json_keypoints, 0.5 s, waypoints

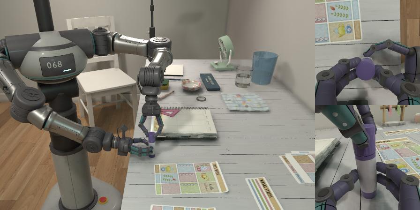R 431 179 34, 55 83 -11, 84 -55 0, 15, tips 0 -14 96, 8 13 97, -8 13 96. L 432 184 79, 31 -18 -93, -59 -81 -4, 12, tips 0 11 95, 8 -12 96, -8 -13 96. Camera 1030 -127 514, -78 43 -45, 49 87 0
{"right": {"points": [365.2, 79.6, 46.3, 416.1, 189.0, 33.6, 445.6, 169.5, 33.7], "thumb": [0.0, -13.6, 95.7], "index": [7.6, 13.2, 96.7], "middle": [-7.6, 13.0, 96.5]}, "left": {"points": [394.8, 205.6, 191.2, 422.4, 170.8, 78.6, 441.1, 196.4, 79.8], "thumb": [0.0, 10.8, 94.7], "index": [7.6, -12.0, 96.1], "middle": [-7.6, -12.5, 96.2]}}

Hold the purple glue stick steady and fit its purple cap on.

{"right": {"points": [365.4, 79.6, 46.2, 414.9, 189.8, 33.4, 447.2, 168.5, 33.6], "thumb": [0.0, -15.8, 96.1], "index": [7.6, 14.3, 96.7], "middle": [-7.6, 14.1, 96.5]}, "left": {"points": [395.6, 205.6, 189.1, 421.8, 169.9, 76.3, 442.0, 197.6, 77.4], "thumb": [0.0, 11.9, 94.7], "index": [7.6, -13.6, 96.2], "middle": [-7.6, -13.6, 96.2]}}
